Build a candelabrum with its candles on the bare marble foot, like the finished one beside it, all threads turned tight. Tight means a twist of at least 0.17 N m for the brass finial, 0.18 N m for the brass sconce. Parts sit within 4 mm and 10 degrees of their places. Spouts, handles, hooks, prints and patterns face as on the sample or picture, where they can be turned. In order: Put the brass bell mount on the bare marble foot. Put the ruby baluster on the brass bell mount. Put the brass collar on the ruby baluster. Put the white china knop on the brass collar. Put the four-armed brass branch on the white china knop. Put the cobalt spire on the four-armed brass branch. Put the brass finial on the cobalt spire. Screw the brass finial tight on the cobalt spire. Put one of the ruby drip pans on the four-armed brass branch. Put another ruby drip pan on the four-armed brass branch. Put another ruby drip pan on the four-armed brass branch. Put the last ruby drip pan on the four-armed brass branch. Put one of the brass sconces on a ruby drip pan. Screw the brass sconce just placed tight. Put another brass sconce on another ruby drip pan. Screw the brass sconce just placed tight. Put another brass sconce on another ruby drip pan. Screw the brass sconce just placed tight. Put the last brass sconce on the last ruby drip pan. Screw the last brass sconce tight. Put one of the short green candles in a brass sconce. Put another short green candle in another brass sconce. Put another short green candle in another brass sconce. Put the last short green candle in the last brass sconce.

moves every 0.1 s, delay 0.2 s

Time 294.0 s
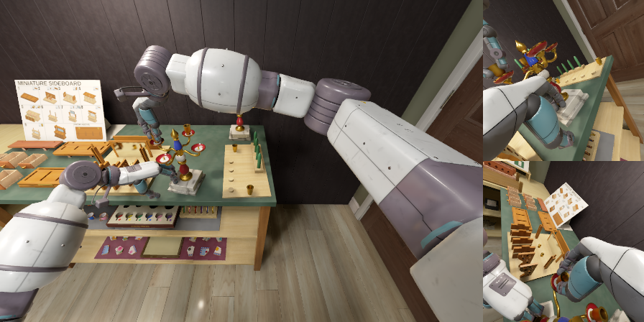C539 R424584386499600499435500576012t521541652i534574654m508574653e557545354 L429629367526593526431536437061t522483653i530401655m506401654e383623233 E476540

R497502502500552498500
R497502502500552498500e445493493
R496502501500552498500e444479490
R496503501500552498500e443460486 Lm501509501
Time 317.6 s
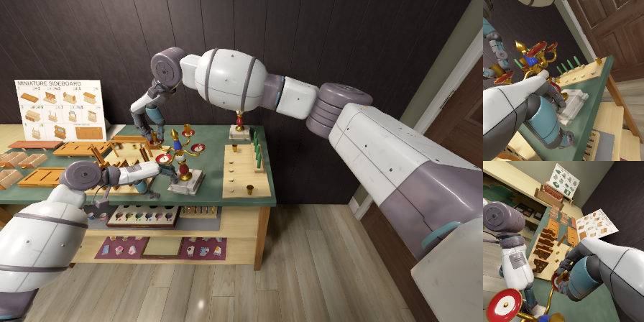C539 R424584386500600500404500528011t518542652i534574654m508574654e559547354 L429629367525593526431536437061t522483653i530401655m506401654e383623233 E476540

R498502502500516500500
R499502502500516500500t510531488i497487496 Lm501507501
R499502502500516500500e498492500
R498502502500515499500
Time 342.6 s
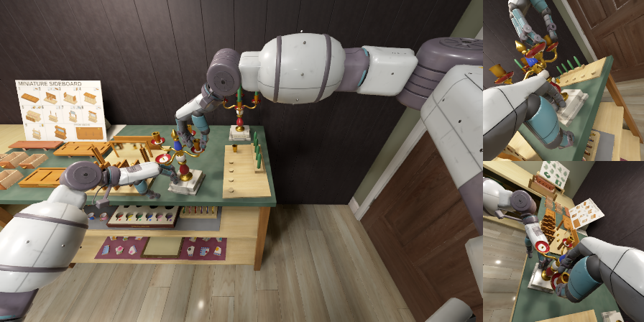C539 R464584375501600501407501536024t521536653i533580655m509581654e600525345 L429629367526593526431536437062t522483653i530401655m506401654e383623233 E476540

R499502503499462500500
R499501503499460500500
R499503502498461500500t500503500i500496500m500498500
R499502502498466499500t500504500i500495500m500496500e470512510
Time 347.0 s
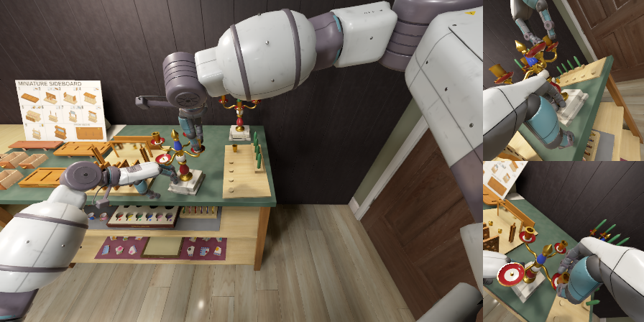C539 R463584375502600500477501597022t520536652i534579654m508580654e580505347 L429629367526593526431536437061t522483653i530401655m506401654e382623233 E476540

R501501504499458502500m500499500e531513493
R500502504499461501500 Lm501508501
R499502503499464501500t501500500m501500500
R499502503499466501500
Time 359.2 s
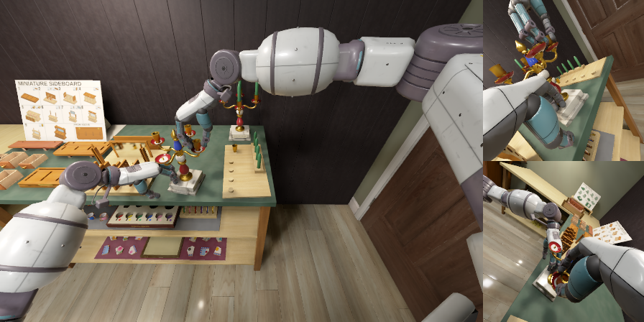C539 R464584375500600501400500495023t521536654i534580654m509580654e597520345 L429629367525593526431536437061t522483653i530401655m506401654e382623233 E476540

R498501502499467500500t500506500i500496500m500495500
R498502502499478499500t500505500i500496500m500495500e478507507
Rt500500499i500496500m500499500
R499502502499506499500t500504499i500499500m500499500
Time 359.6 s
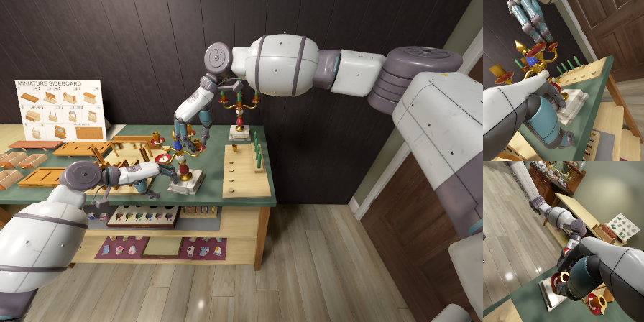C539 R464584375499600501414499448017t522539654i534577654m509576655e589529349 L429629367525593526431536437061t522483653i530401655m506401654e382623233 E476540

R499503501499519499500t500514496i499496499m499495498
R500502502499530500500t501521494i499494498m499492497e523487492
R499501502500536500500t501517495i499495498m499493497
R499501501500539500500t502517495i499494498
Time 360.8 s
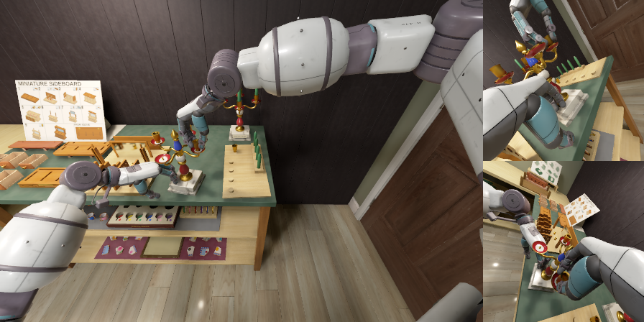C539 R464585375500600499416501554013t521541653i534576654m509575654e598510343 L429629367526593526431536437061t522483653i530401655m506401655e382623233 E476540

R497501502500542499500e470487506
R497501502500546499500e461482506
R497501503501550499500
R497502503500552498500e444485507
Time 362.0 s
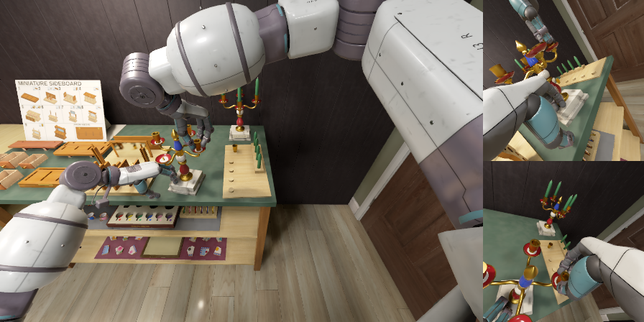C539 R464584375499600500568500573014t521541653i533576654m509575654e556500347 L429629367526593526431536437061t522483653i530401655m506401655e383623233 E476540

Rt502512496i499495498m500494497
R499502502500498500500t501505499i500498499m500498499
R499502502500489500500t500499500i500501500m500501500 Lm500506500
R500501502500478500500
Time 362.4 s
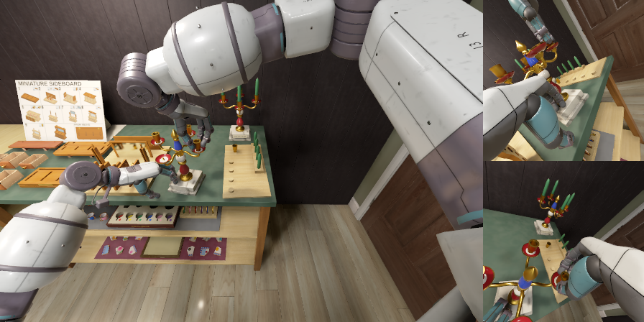C539 R464584375500600500569500572014t522541653i533577654m509575654e554500347 L429629367526593526431536437061t522483653i530401655m506401655e383623233 E476540

R500502502499464500500t500499500m500501500e534498498
R500502502499454500500t500499500i500501500m500501500 Lm500507501
R500501502500449501500t500497500i500502500m500503500e554503495
R500501502500449501500t499496500i500503500m500503500
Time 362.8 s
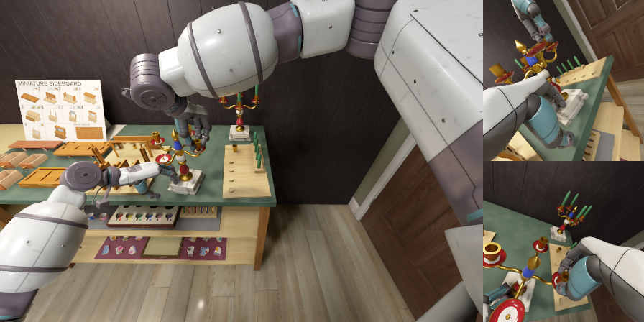C539 R464585375501600499538500592018t522539654i533578654m509577655e561499347 L429629367526593526431536437061t522483653i530401655m506401654e383623233 E476540

R500501502500448501500t500497500m500503500e556515494
R500502503499449501500t500498500i500501500
R500502503499453502500i500499500e544513492
R500502503499457502500e532507492 Li500501499m500507502
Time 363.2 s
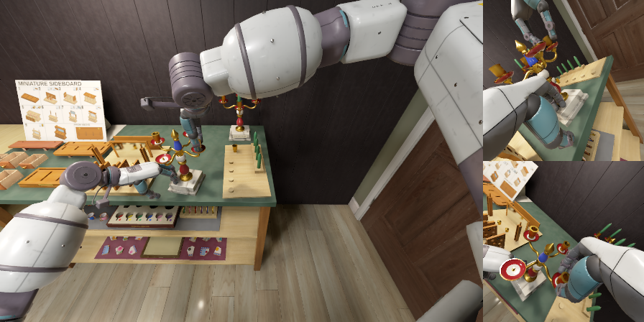C539 R464584375502600500468500595024t522536654i533581654m509580655e582502345 L429630367526593526431536437061t522483653i530401655m506401654e383623233 E476540

R499501502499461502500t500501500
R500502503499464501500
R500503504499466501500e513516500 Li500499500
R500502504499467501500e508522503 Lm501508501
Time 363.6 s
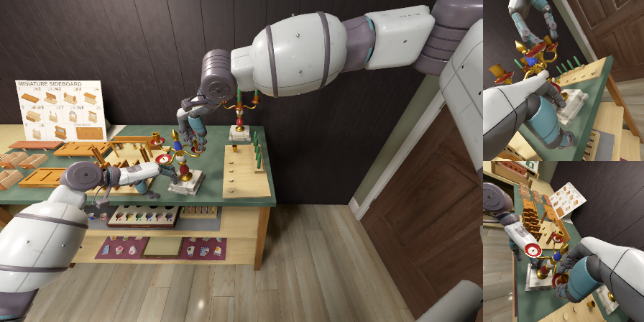C539 R464584375501600501421501561024t522535654i533580654m509581655e595506343 L429630367526593526431536437061t522483653i530402654m505401654e383623233 E476540

R499502503498467501500e504529506
R499503503498466500500
R499503503498464500500
R499502503499462500500
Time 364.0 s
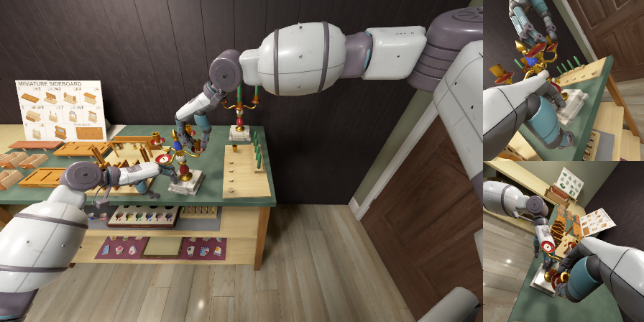C539 R464584375501600501402500519024t522536654i533580654m509581655e599514344 L429629367525593526431536437061t522483653i530401654m506401654e382623233 E476540

R499502503499460500500t500502500m500499500e476524512
R498502502498463500500t500505500i500496500m500495500
R497502501498468500500t500506500
R498503502498480499500t500502500i500495500m500495500
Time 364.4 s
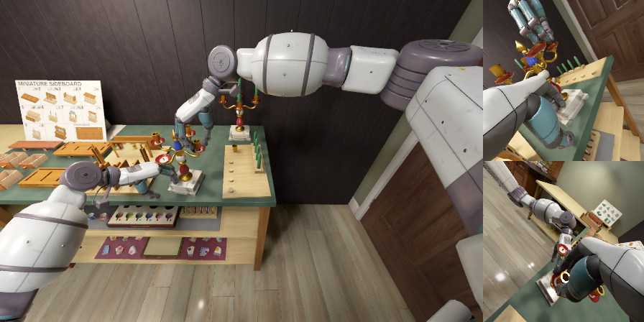C539 R464584375500600501406500466022t522537654i533580654m509580655e593526348 L428630367525593526431536437061t522483653i530401654m506401654e382623233 E476540

R499502502t500504499i500499500m500499500
R499502501499507499500t500513496i499496499m500495498e505494498
R499502501500520499500t501521493i499492497m499492496
R499502501500531500500t501521493e524483491
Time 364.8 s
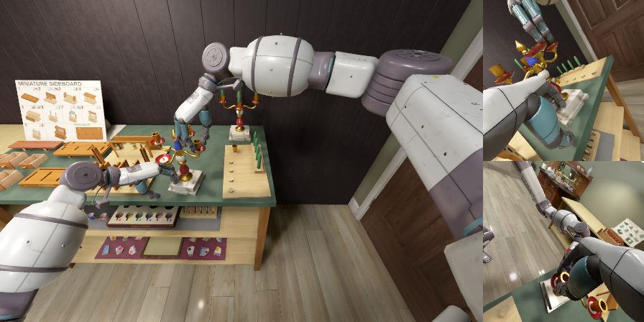C539 R464585375500600500416500446017t522539654i533576655m509576655e586530350 L429630367526593526431536437061t522483653i530401654m506401654e383623233 E476540

R499501502500537500500t502521493i499491497m499491496
R499501502499539501500 Lm500507501
R498501501500537501500e517474489
R498501501500534501500
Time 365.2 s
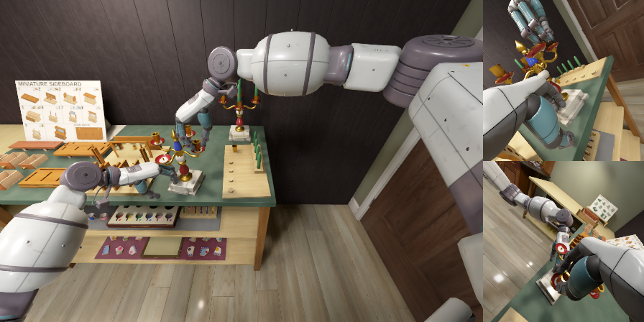C539 R464585375501600500401501486013t522541653i534575654m508575654e594524347 L428630367525593526431536437061t522483653i530401654m506401654e382623233 E476540

R498501501500533500500
R498501502500533500500
R498501502500534500500
R498501502500534500500
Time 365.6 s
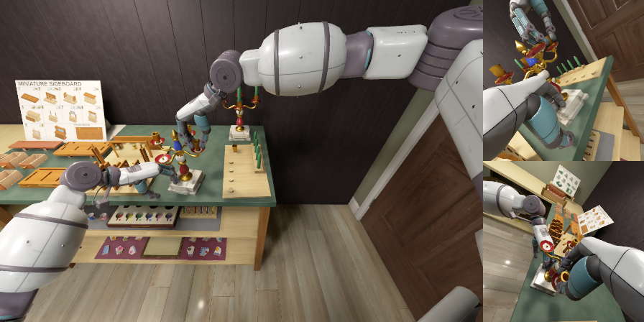C539 R464585375500600499406500534013t522541653i534575654m508575654e599514343 L429629367526593526431536437061t522483653i530401654m506401654e382623233 E476540

R498501502500536499500
R498501502500538499500
R498502502500543499500e468487506
R498502502500547499500t502519494
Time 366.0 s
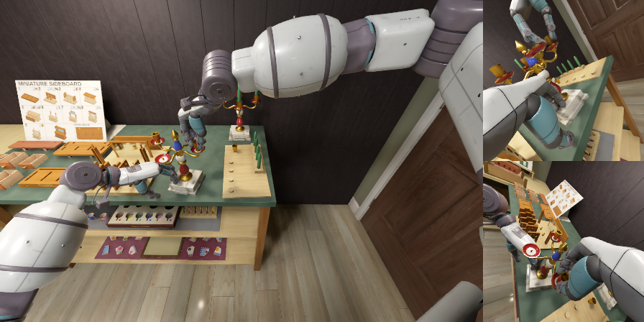C539 R464585375500600499433501574013t522541653i534575654m508575654e596507343 L429629367526593526431536437061t522483653i530401654m506401654e382623233 E476540

R498501502500551498500e449482507
R498502503500552498500
R498502503500552498500e440486505
R499502502500552498500
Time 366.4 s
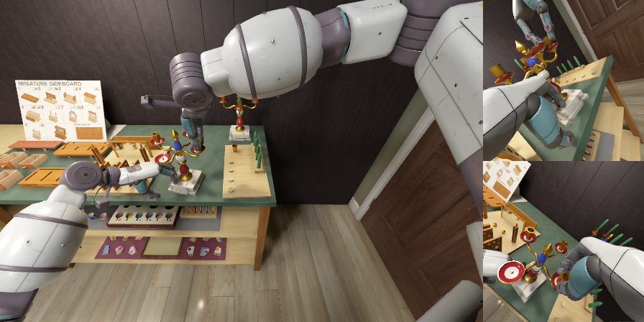C539 R464584375499600499492501600013t522541653i534575654m508575654e582502345 L429629367526593526431536437061t522483653i530401654m506401654e382623233 E476540

R499502502500548497500e447496503
R499502502499539497500m500492497
R499501502499526498500
R500501501499513498500t502518494
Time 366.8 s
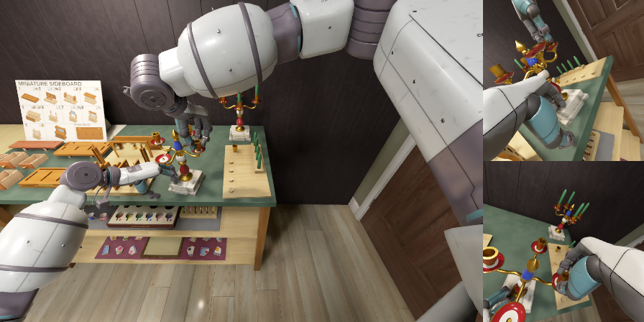C539 R464585375499600500556500583013t522541653i534575654m508575654e561499347 L429630367526593526431536437061t522483653i530401654m506401654e383623233 E476540

R500502501
hold
hold
Rt501514496i499494498m500494498
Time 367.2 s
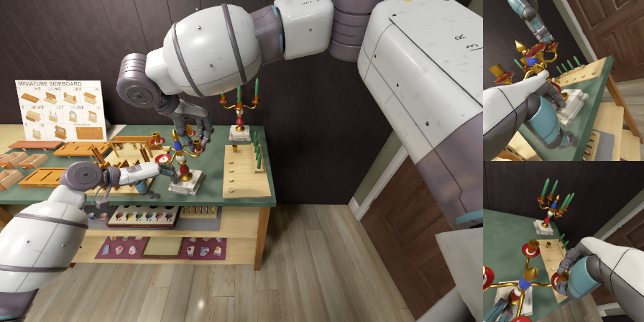C539 R463585375500600500569500572013t522541653i534575654m509575654e554500347 L429630367526593526431536437061t522483653i530401654m506401654e383623233 E476540

Rt500505499i499498499m500498499
R500502502t500499500i500501500m500501500
hold
Rt500499500i500501500m500501500
Rm500501500
Rt500498500i500503500m500503500
Rt500497500i500503500
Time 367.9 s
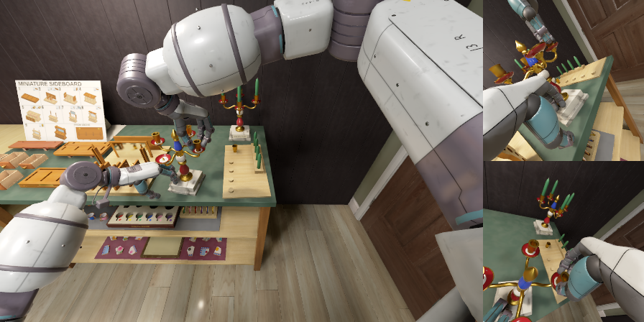C539 R464585375501600500569500572018t522538654i534577654m509577654e554500348 L429630367526593526431536437061t522483653i530401654m506401654e383623233 E476540

Rt500497499
hold
R499502502500498500500
R499502502500489500500
R500502502500477500500t500500501e521495498
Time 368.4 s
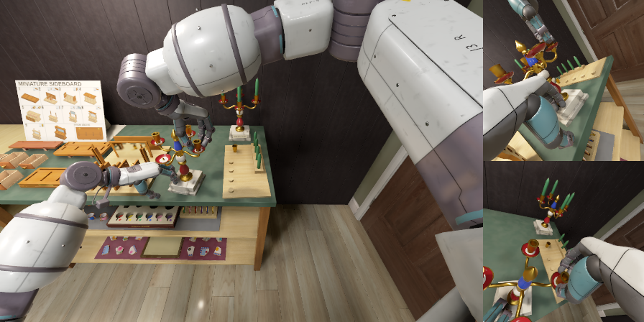C539 R464585375501600500569500572024t522536653i534580654m509580654e554500348 L429630367526593526431536437061t522483653i530401654m506401654e383623233 E476540

R501501502500464501500
R500501502500454501500e547498496
R501501502500449501500 Lm501507501
R500501502499448501500e557508494
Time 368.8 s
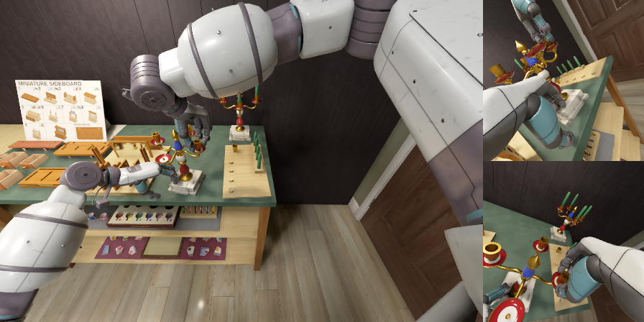C539 R464585375501600500539500592024t522535653i534580654m509580654e561499347 L429630367526593526431537437061t522483653i530401654m506401654e383623233 E476540

R500502502499448501500
R500501503500449501500e552517493
R501502503500453501500e543513492
R500501503499457502500e533508492
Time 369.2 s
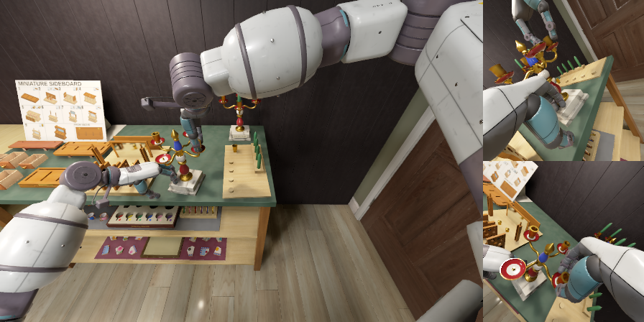C539 R464585375502600500468501595024t522535654i534580654m509580654e582502345 L429629367526593526431536437061t522483653i530401654m506401654e383623233 E476540

R500502503499461502500
R499501503499464502500e518511497
R500502503499467501500
R499501503499467501500 Lm500508501
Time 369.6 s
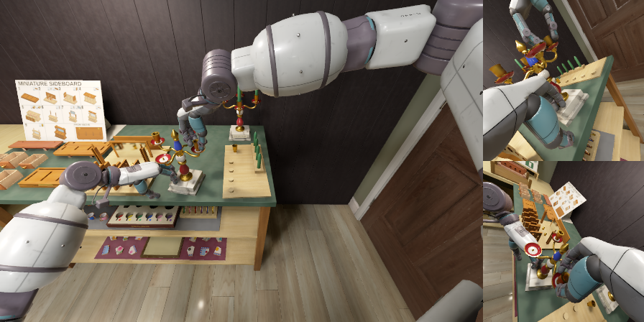C539 R464584375501600500425501566024t522535654i534580654m509580654e595506343 L429629367526593526431536437061t522483653i530401654m506401654e383623233 E476540

R499502503499467500500e504532507
R499502504499466501500
R500503504498465500500
R499502503499462500500e486526510
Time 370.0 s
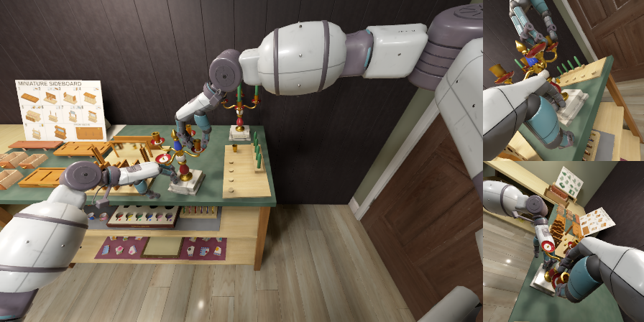C539 R464584375501600501402501520024t522535654i534580654m509580654e599513344 L429629367525593526431536437061t522483653i530401654m506401654e382623233 E476540

R498502502499460500500t500502500m500499500
R498502502499462500500t500505500i500497500m500496500e474518511
R498503502498467500500t500506500i500496500m500495500
R498501503498478499500t499506500i500496500m500495500
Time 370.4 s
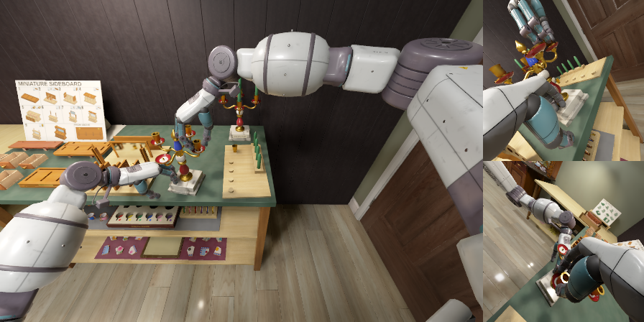C539 R464585375500600501405500468023t522536654i534580654m509579654e594525348 L429630367525593526431536437061t522483653i530401654m506401654e382623233 E476540

R499502502499490499500t499501499i500496500m500500499
Rt500509497i499498499m500496498
Rt501520493i498493497m500491496 L501516500
R499501502t502526491i498490496m499488495
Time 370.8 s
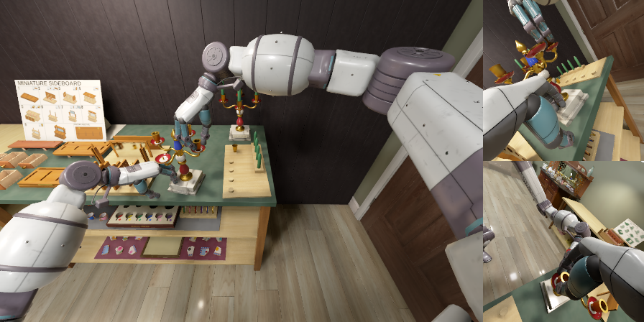C539 R464584375500600500417500444017t522539654i534575655m509577654e586529350 L429629367526593526431536437061t522483653i530401654m506401654e383623233 E476540

Rt502526491m499487495
Rt501520494i499493498m499490496
R497501502t501517495i499494499m500491497
R497501502499502500500
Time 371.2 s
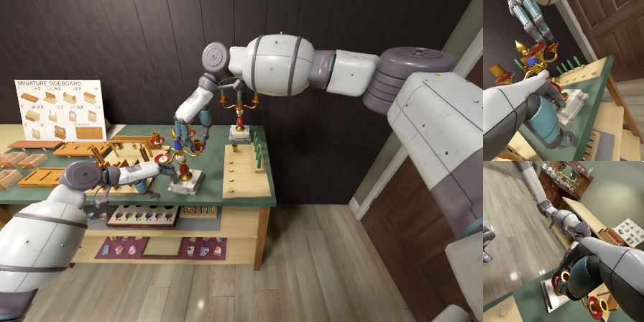C539 R464584375500600500417500445013t522542653i534575654m508575654e586529350 L429629367526593526431536437061t522483653i530401654m506401654e382622233 E476540

R497501502499507500500t501518494i499494498 Lm500507501
R498501502500514500500e512493496
R498501502500521500500
R498501502500526500500
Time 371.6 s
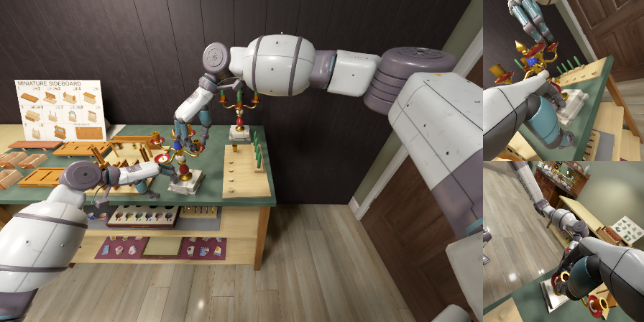C539 R464584375500600499414500450013t523541653i534574654m509575654e586529350 L429629367526593526431536437061t522483653i530401654m506401654e382623233 E476540

R498501502500528500500e518485492
R498501502500528500500t500518494m500492496 Lm500507502
R498501502500528501500e515478491
R498501501500528501500
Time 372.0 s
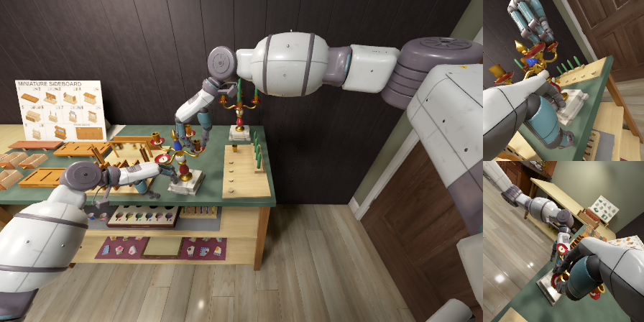C539 R464585375501600500401501483013t523541653i534574654m509575654e593525348 L428630367525593526431536437061t522483653i530401654m505401654e382623233 E476540

R498501502500528500500
R497501502500528500500e503475493
R497501502500528500500 Lm501506501
R498501502501527500500
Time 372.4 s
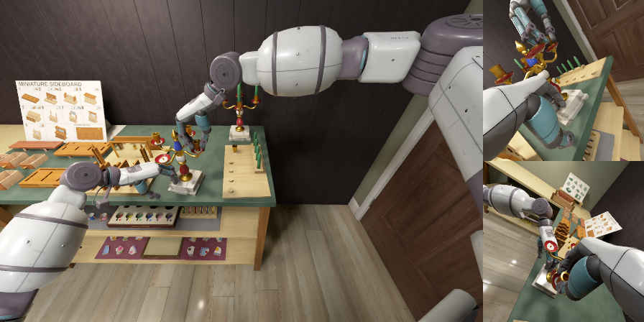C539 R464585375501600499402501522013t522541653i534574654m509575654e598517345 L428630367526593526431536437061t522483653i530401654m505401655e382623233 E476540

R498501503501523500500t502520493m499491496
R498501503501517500500e496488498
R498501503500509500500 Lm501506500
hold
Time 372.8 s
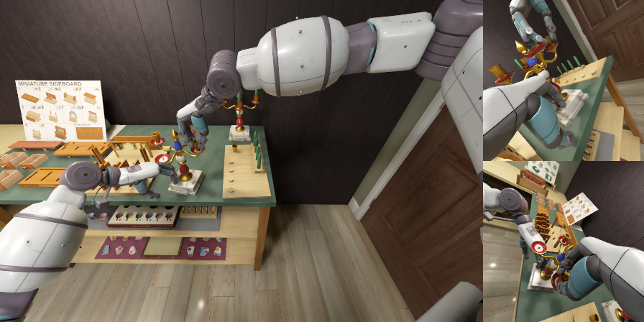C539 R464585375500600500416500554013t521541653i534574654m509576654e597509343 L428629367526593526431536437061t522483653i530401654m506401655e382623233 E476540

Rt503521493i499494498m500490496
hold
L501516500
R498501503500504499500m499490496
R498501502500510499500
R498501502500518499500
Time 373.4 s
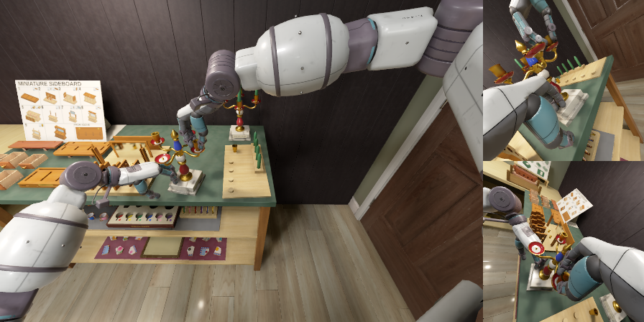C539 R464585375500600500418500558013t521541653i534574654m509576654e597507342 L428629367525593526431536437061t522483653i530401654m506401654e382623233 E476540

R498501502500524500500e487489501 Lm500507502
R498501503500527500500
R499501503500528499500
R499501503500529499500t505521494e476488503
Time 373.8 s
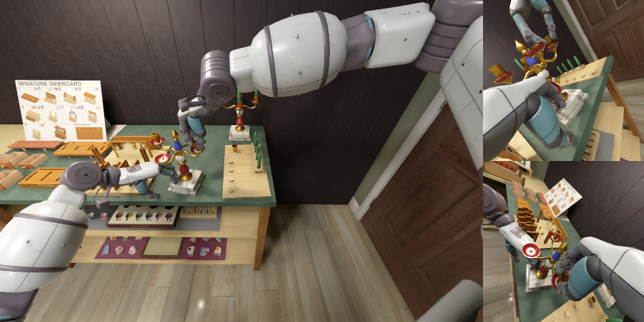C539 R464585375500600499433500574013t520541653i534573653m509576654e594504342 L428630367525593526431536437061t522483653i530401654m506401654e382623233 E476540

R499502502500493500500
hold
Lm500508501
hold
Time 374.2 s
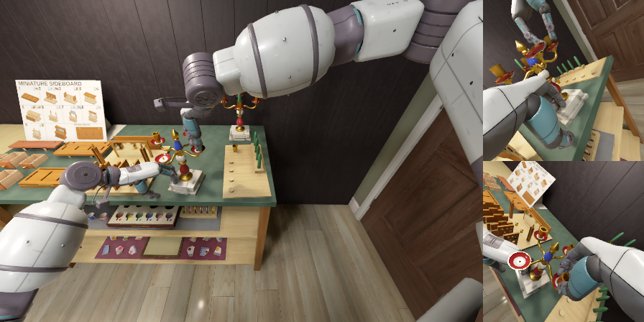C539 R464585374500600499452501588013t519541653i534573653m508576654e590502343 L429629367526593526431537437062t522483653i530401654m506400655e383623233 E476540

R497502503
Rt502513496i499496499m500493497
R498502504t501503499i500499500m500498499
R497502504500503499500t501500500i500501500m500501500
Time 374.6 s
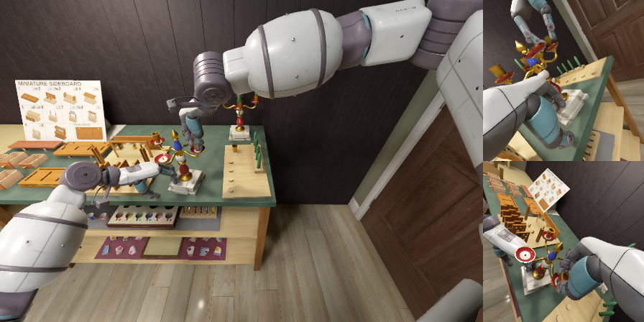C539 R464585375500600499443500582013t522542653i534574654m508576654e592504343 L429629367526593526431536437061t522483653i530401654m506401655e383623233 E476540

R497502503500511499500t501500500e489492501
R497502502500520499500t500501500i500502500m500502500
R498502502500531499500t501501499i500502500
R498503502500536499500t500503499i500500501m501500500e465489505
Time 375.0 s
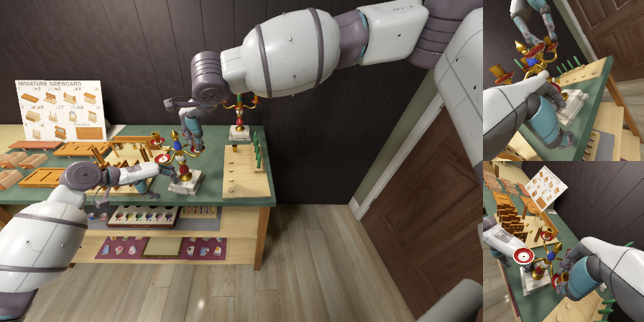C539 R463585375500600499448500585017t521539654i534575654m508577654e590502343 L428629367525593526431536437061t522483653i530401654m506401655e382623233 E476540

R498503502500533499500i499497501m501500500
R499502502500524499500t500501500
R500502502500513499500t501502500m500499500e484495501
Rt502515496i499494498m499492497 Lm501507500
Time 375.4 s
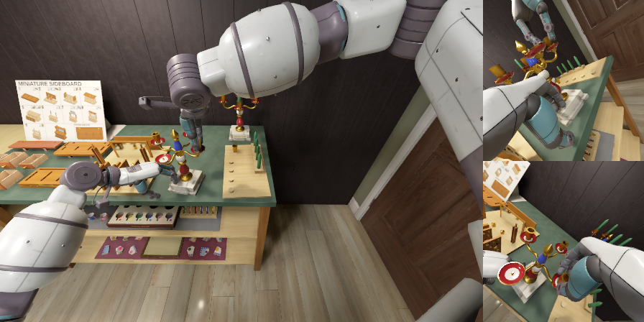C539 R463585375499600499488500599018t521539653i534576655m509579655e578499345 L429629367526593526431536437061t522483653i530401654m506401655e383623233 E476540

Rt503525492i498490496m499487495
Rt503525491i498489495m499487494
Rt503527490i498488495m499486494
R500502503500504500500t504531488i498486495m499484493
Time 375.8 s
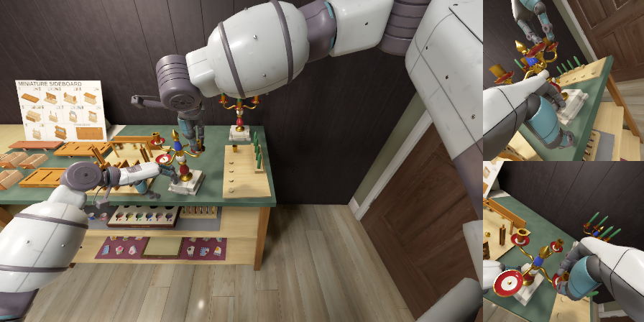C539 R463585375500600500500500600013t521542653i533573654m509578654e574498345 L429630367526593526431536437061t522483653i530401654m506401654e383623233 E476540

R501502503500510500500t504532486i498485494m499483492 Lm500508501
R501502503500515499500i497486494
R501502502500516499500e482495500
R501502502500514499500t505531487i497488495
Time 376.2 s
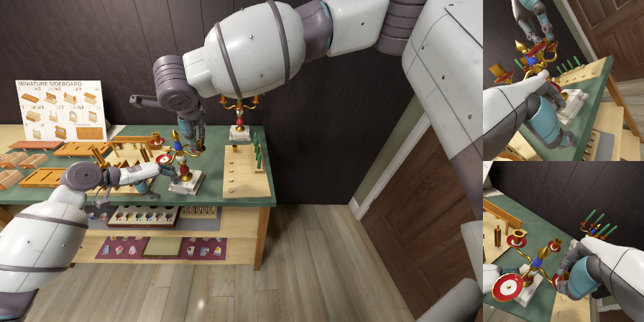C539 R463585375500600500508500600011t521543653i534571654m509578654e573498345 L429630367526593526431536437061t522483653i530401654m506400654e383623233 E476540

R502501502500510500500
R502501502499507500500 Lm500509502
R502502503499506500500
R502502502499506499500
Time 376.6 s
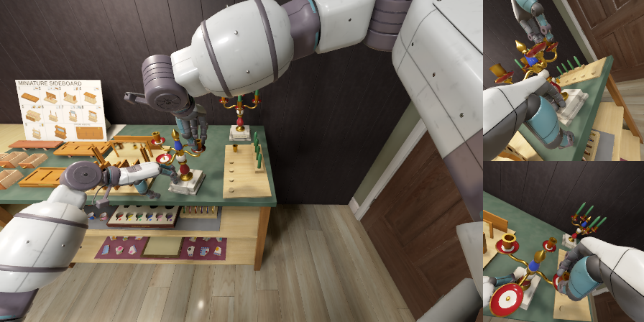C539 R463585375500600500524500597011t519543652i534571653m509578654e568496345 L429629367526593526431536437062t522483653i530401654m506400654e383623233 E476540

R502501502500506499500
R500502502500499500500 Lm500509501
hold
Rt507530488
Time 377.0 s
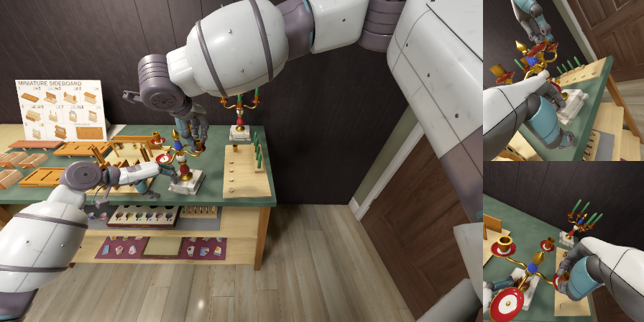C539 R463585375500600500530500595011t519543652i534571653m509578654e565496346 L429629367526593526431537437061t522483653i530401654m506401655e383623233 E476540

Lm500509500
hold
R501501502499502500500
R502501503499507500500
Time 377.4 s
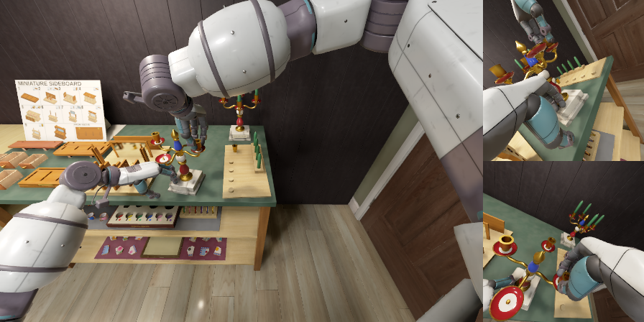C539 R463585375500600500527500596011t519543652i534571653m509578654e566497346 L429629367526593526431537437061t522483653i530401654m506401655e383623233 E476540

R503501502499512499500
R502501502500515499500
R502501502500513499500e487498500
R502501502500508500500t508530488
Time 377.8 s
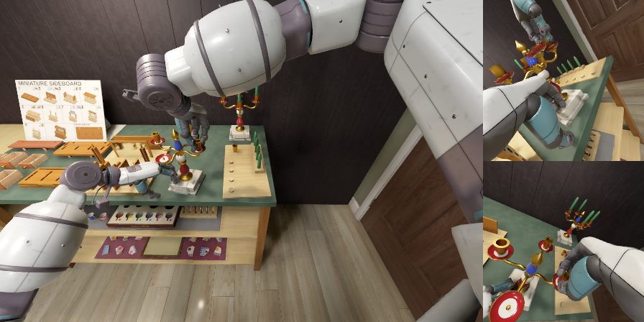C539 R463585375500600500537500593011t519543652i534571653m509578654e564497346 L429629367526593526431537437061t522483653i530401654m506401654e383623233 E476540

hold
hold
R504501502t508526490i497490496m498484493 Lm501509500
R505501502t503511497i499496499m499493498
